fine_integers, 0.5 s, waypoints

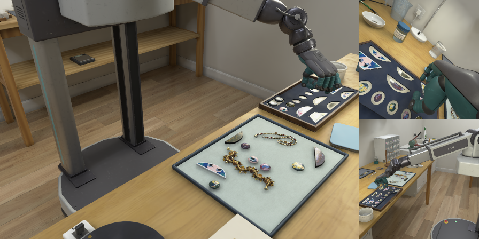R 658 322 809, 3 1 -100, 100 2 3, 14, tips 17 24 104, 17 72 106, 6 36 86, -8 31 77, -18 32 68. Base. Camera 989 -554 1234, -63 57 -53, 67 74 0
65805,32182,80852,21889,22260,454,1448,1719,2435,10380,1695,7173,10560,605,3593,8559,-831,3066,7680,-1822,3207,6831,0,0,0

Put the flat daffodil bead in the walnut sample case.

72713,13749,80850,21882,22201,439,1460,1673,2457,10383,1707,7168,10555,611,3672,8664,-830,3104,7742,-1808,3250,7011,3,4,-2
